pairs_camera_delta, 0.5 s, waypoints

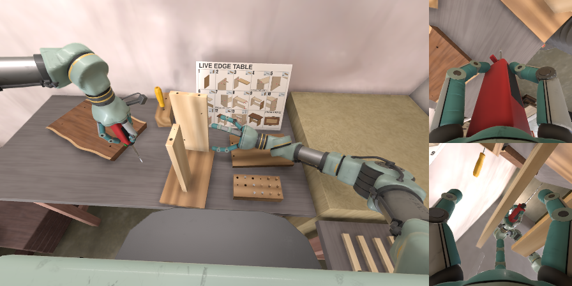R 14 -46 676, -95 -24 18, -30 76 -58, 135, tips 0 -76 147, 65 37 147, -66 37 146. L -287 -25 575, 0 60 80, 84 43 -32, 39, tips 0 25 145, 22 -16 146, -28 -12 146. Base. Head 2 53. Camera 1524, 0 -60 -80

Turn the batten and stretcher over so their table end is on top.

R: position x=-80 y=-17 z=+12 grip=-1 thumb thumb_x=+0 thumb_y=+0 thumb_z=+0 index index_x=-1 index_y=-1 index_z=+0 middle middle_x=+0 middle_y=+0 middle_z=+0 | L: position x=+0 y=-1 z=-1 grip=-15 thumb thumb_x=-1 thumb_y=-32 thumb_z=-20 index index_x=-40 index_y=+22 index_z=-30 middle middle_x=+46 middle_y=+24 middle_z=-34 | base forward=+0 left=+0 turn_left=+0.0
